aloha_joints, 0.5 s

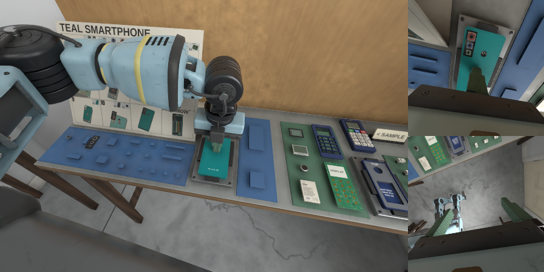R joints 63 131 -5 124 136 -93 22, 285 -408 286, 0 0 -100, 0 -100 0, 110. L joints 128 23 -99 101 -87 83 -97, 495 65 33, 2 0 -100, 10 -99 0, 0. Torso joints 324. Base. Head 16 50. Camera 213 21 417, 62 18 -77, 28 -96 0
[2.229, 0.401, -1.721, 1.756, -1.526, 1.444, -1.690, 0.00, 1.092, 2.288, -0.082, 2.164, 2.377, -1.621, 0.387, 1.00, 0.324, 0.000, 0.000, 0.000, 0.279, 0.872]

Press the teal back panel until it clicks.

[2.194, 0.390, -1.742, 1.736, -1.553, 1.422, -1.697, 0.00, 1.079, 2.288, -0.076, 2.157, 2.376, -1.619, 0.386, 1.00, 0.324, 0.000, 0.000, 0.000, 0.278, 0.872]
